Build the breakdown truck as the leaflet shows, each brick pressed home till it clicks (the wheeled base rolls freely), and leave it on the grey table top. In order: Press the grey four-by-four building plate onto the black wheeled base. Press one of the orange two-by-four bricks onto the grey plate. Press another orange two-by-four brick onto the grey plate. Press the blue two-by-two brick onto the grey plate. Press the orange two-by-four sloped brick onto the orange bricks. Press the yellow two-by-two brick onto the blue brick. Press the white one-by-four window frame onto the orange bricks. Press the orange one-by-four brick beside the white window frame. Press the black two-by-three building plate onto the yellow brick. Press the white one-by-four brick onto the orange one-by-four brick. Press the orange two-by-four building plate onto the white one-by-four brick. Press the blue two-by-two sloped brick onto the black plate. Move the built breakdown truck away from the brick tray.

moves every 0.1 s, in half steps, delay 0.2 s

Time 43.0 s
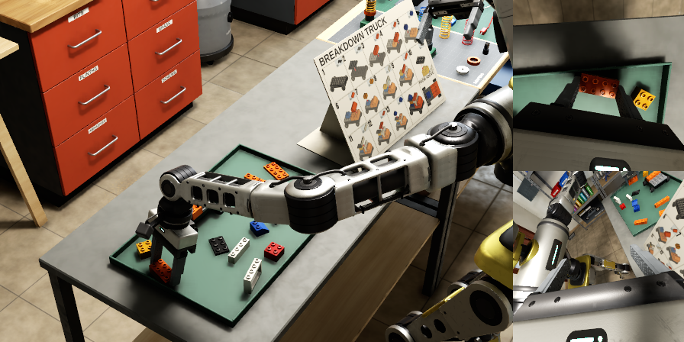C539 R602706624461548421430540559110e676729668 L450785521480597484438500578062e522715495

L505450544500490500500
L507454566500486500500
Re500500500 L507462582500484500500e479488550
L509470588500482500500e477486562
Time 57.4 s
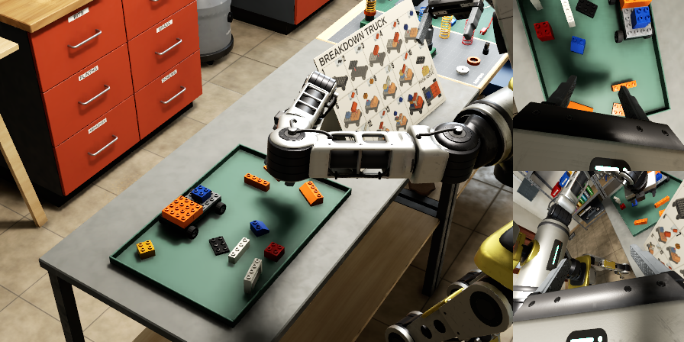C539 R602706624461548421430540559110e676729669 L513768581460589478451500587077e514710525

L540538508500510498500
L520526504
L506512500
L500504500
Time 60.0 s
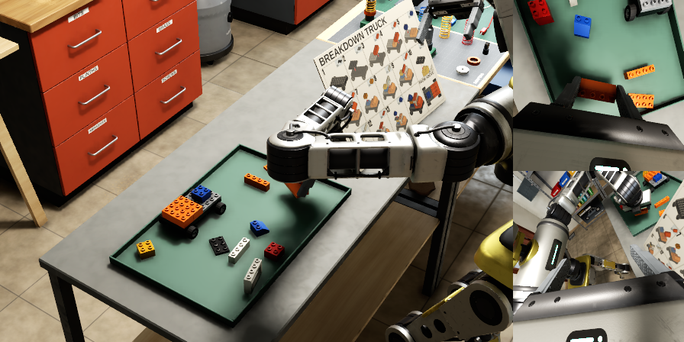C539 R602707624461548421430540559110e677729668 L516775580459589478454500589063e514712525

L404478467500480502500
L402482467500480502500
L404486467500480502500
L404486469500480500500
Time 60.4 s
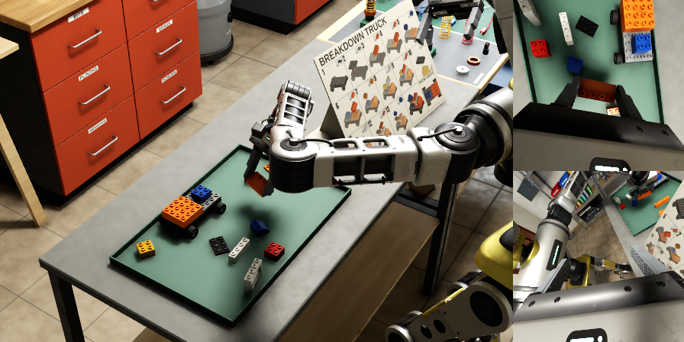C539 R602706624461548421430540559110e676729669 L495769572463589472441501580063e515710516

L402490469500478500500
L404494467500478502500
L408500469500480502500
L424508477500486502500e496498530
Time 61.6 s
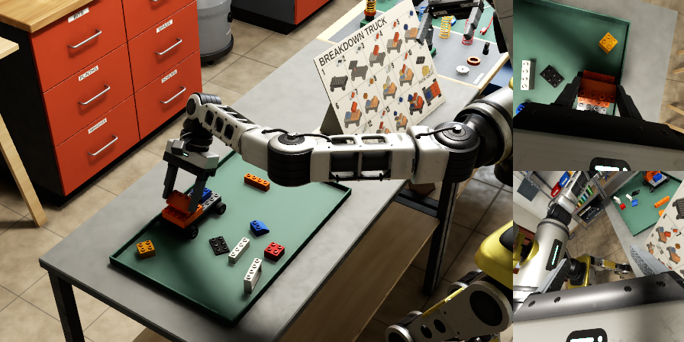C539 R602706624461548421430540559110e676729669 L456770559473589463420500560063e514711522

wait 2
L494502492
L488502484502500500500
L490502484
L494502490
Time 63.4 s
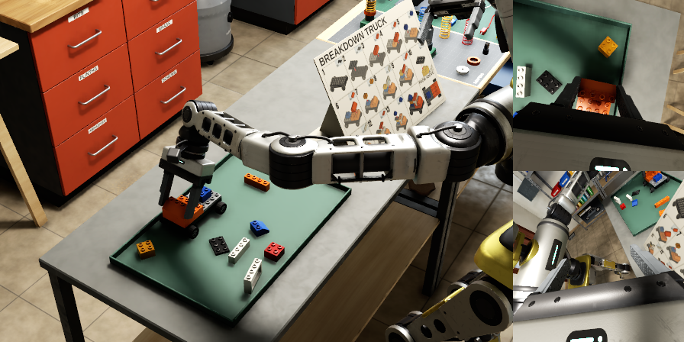C539 R603706624461548421429540559110e676729668 L454772556473589464420500560063e514712521

hold
L502522494
L500516496
L500508496500500498500
L500502498500500500511
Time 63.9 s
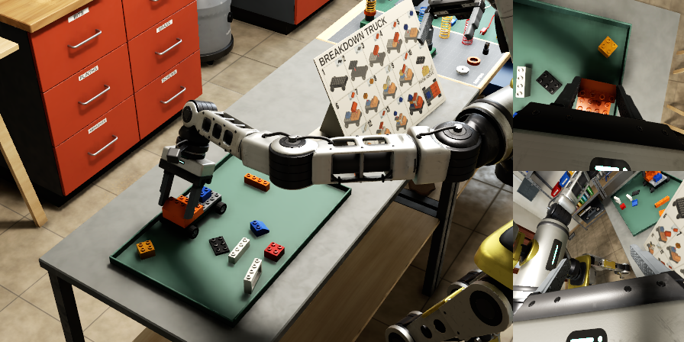C539 R603707624461548421430540559110e676729668 L454772556472589464420500560063e514712521

L500500500
hold
hold
L500494500
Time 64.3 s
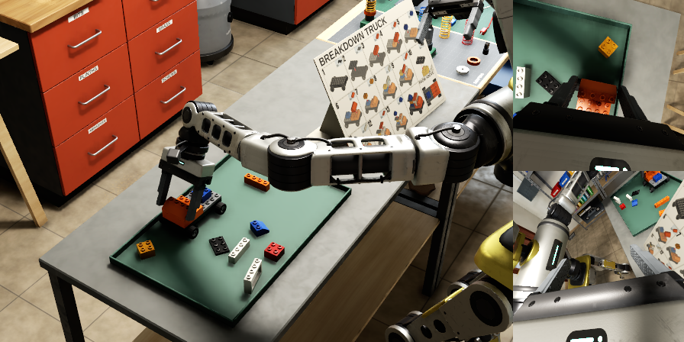C539 R602706624461548421430540559110e676729669 L454772555472589464420500560074e514712520

L498472500500502500500
L498448498500508500500
L492444492498526500500
L484456484498546500500
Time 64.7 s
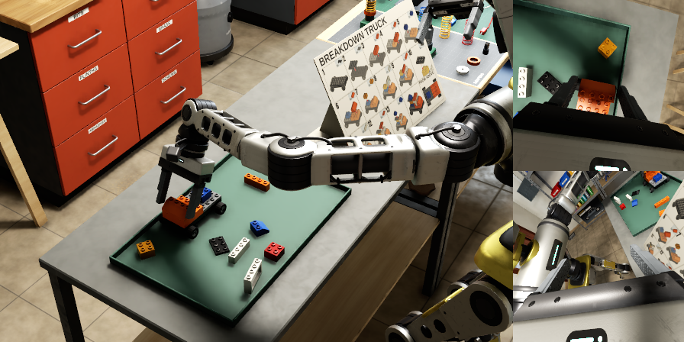C539 R602706624461548421430540559110e676729669 L454769556472589464420500560074e514711520

L480474484498556502500
L480488484498558502497
L480496486500558502500
L482500486500558502494
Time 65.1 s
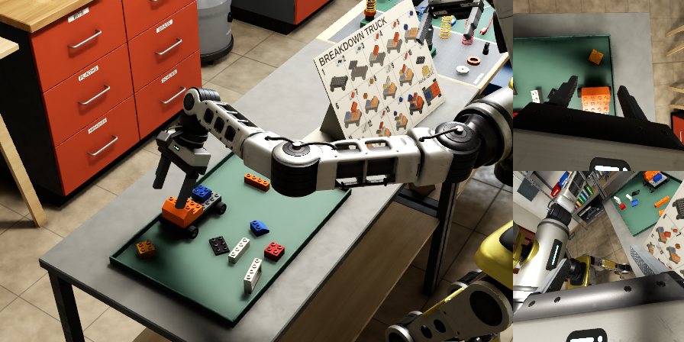C539 R602706624461548421430540559110e676729669 L451760553462588473442500581074e516709511

L482504484500558502500
L484506486500558502495
L484508486500558502500
L484510486500558504494
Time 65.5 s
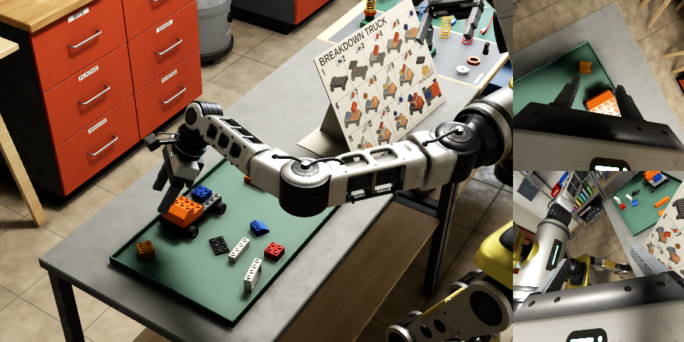C539 R602706624461548421430540559110e676729669 L447759550453588491482500598065e520710500

L486512486500558504500
L488516486500560502495
L486516486500560502500
L486518486502558502497
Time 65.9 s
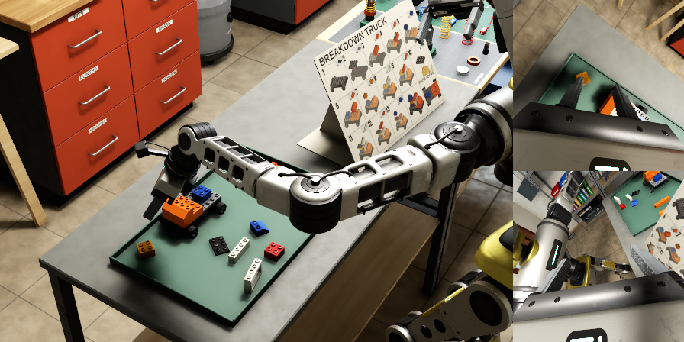C539 R602706624461548421430540559110e676729669 L443762547452587513526500597054e524712492

L490522486502558502500
L490524484502560502500
L490528486502558502500
L492534488500556502500e480504536
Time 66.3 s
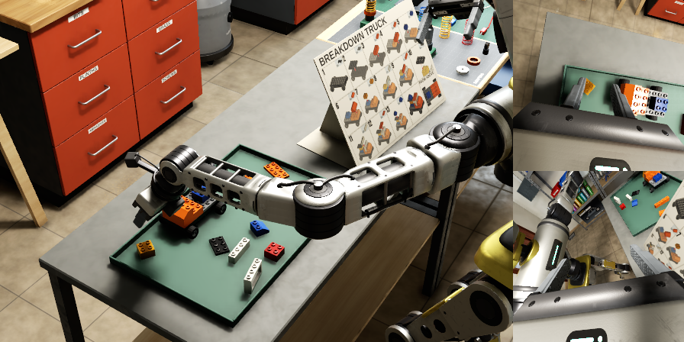C539 R602706624461548421430540559110e676729669 L440766543461586533565500576046e525713490

L496542490500544502500e478506542
L496542494502530502500
L498530496502516502500
L500514498
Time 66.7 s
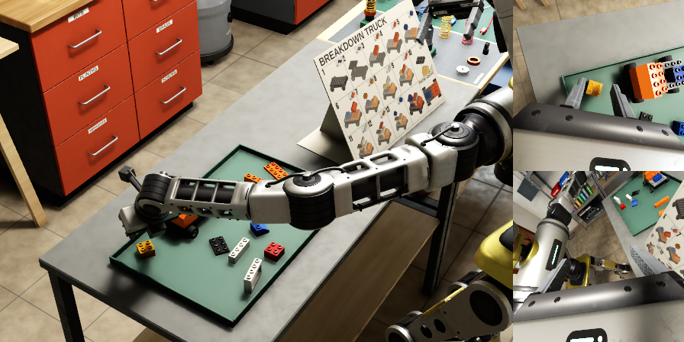C539 R602706624461548421430540559110e676729668 L439773541476585547589500546046e521714497

L500504500
L500502500
hold
hold
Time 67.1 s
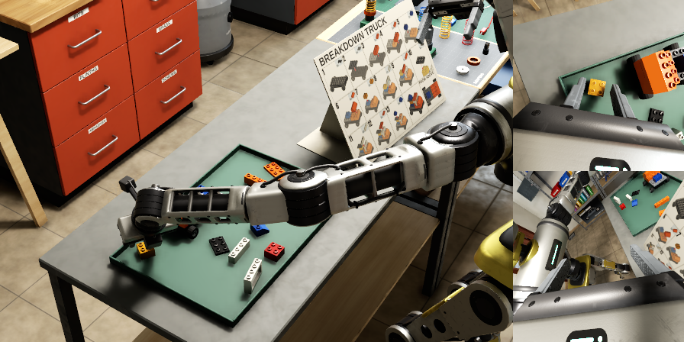C539 R602706624461548421430540559110e677729668 L438777540479584549592500539046e519716500

hold
L500518502498500500500
L500534502498500498500
L500534500
L500524500500498500500
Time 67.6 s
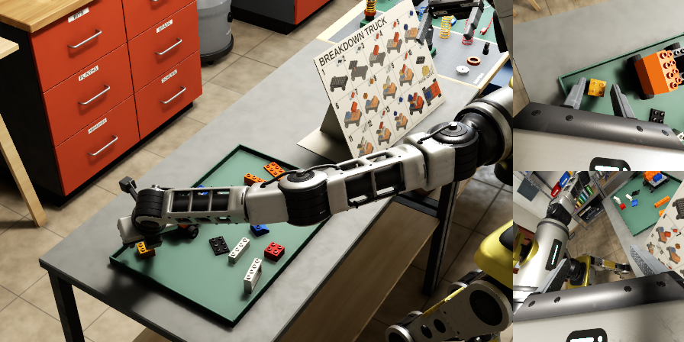C539 R602706624461548421430540559110e677729668 L438779540479585549592500539046e519716501

L500512500
hold
hold
L500500500500500500472
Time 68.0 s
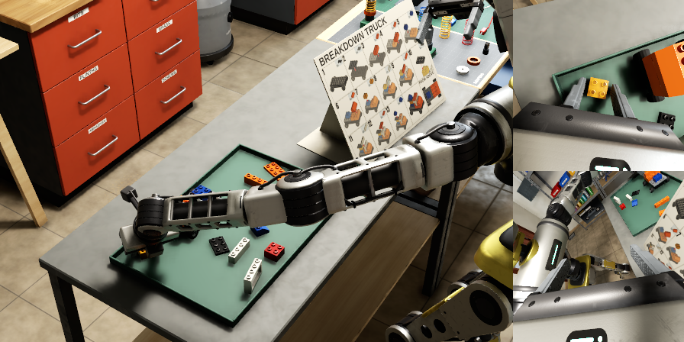C539 R602706624461548421430540559110e676729668 L438784540479585548592500540046e519718503

hold
hold
hold
hold
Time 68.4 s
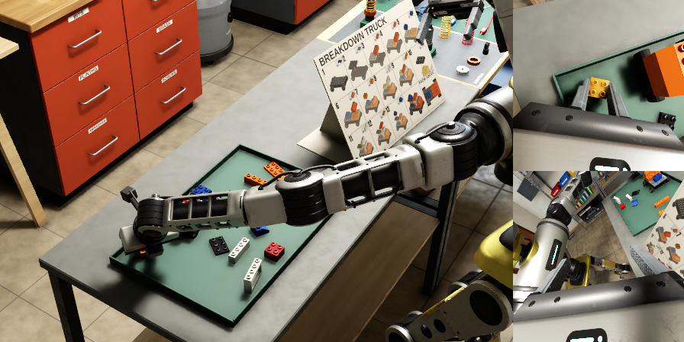C539 R602706624461548421430540559110e676729668 L438785540479585548592500540031e519718503

hold
L502470504
L508440510500496500500
L522422526500488500500
L534422542500482500500
L547430557500476500500
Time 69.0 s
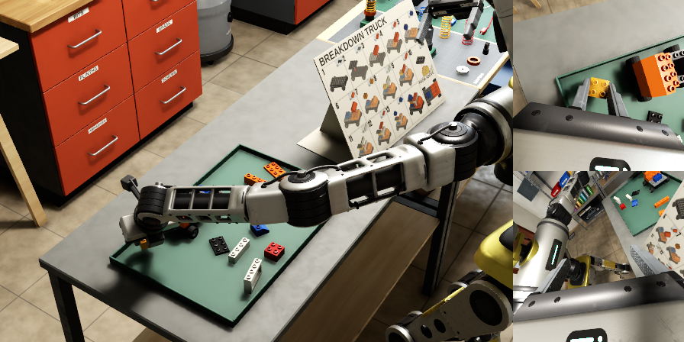C539 R602706624461548421430540559110e676729668 L440776542478585547591500543031e520715499

L555444567500470500500
L559460573502468500500
L563474577502466500500
L565490579500466498500
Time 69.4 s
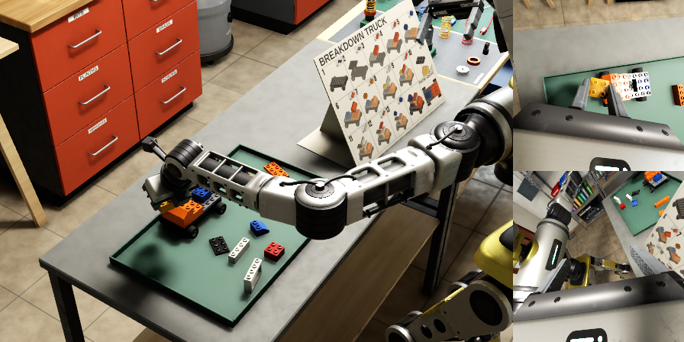C539 R602706624462548421430540559110e676729668 L450762555468585542581501559031e525712489

L561508573500468498500
L547530555500474500500
L528542534502484500500
L512536516
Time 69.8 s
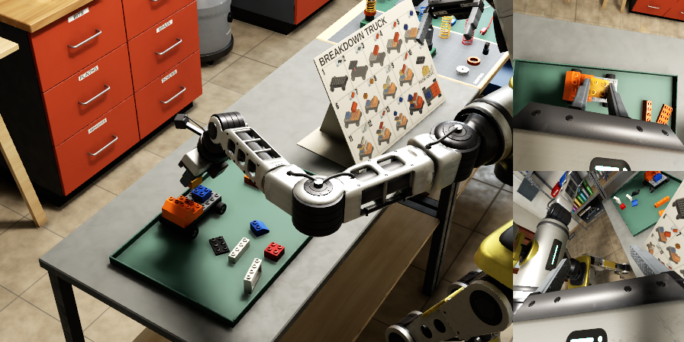C539 R602706624461548421430540559110e676729668 L463761571459585534564501577031e524712490

L504520504500498498500
L500510500
L500506498
L500504500
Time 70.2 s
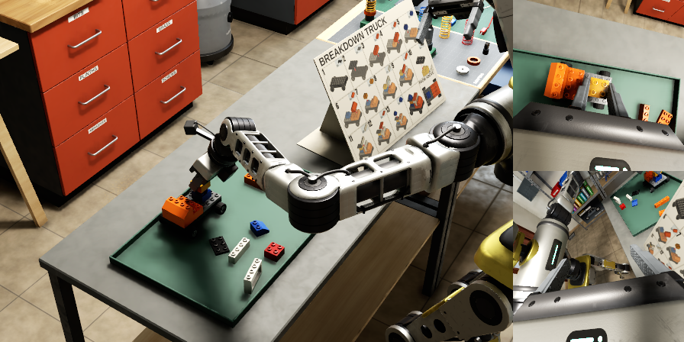C539 R602706624461548421430540559110e676729668 L466767574458585532560500580031e523712493

hold
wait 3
L500502500
L500504500500498502500
L500506500
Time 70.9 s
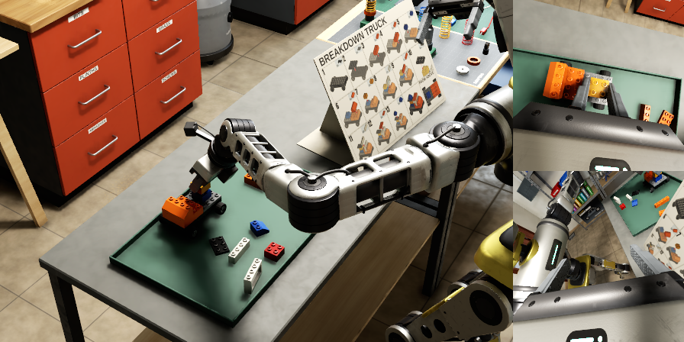C539 R602706624461548421430540559110e677729668 L466768574458585532560500580031e523712493

L502508500500500500500
L502512498
L502518496498500498500
L502526494496500496500
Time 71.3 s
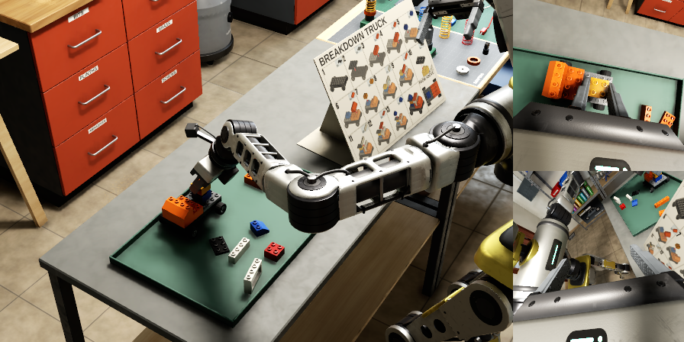C539 R602706624461548421430540559110e677729668 L466769574457585531559500580031e523712493

L502532492494498494500
hold
hold
L502528492
